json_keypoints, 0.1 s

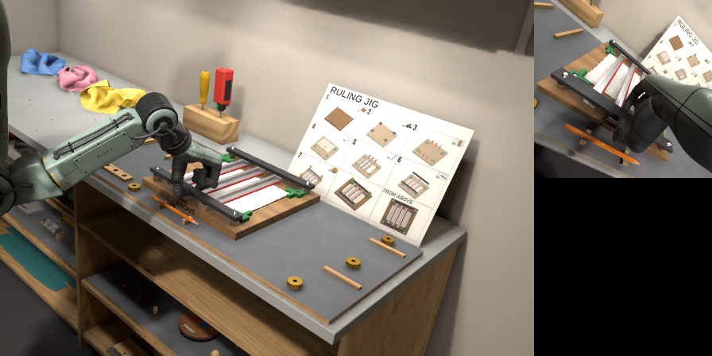R 460 -113 809, 3 -1 -100, 100 -5 3, 8, tips 23 37 128, 24 74 131, 8 54 76, -14 52 68. Base. Camera -349 -937 1406, 72 55 -42, 64 -76 12
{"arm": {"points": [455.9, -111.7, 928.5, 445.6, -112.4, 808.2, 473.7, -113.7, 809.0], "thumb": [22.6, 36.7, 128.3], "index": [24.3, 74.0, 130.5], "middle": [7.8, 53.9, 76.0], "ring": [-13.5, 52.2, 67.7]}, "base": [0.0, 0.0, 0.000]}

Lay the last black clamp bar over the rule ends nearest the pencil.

{"arm": {"points": [456.0, -111.8, 929.4, 449.8, -112.6, 809.1, 469.7, -113.5, 809.8], "thumb": [23.6, 36.7, 128.3], "index": [24.3, 73.0, 130.5], "middle": [7.8, 53.1, 76.6], "ring": [-13.5, 51.4, 68.0]}, "base": [0.2, 0.0, 0.000]}
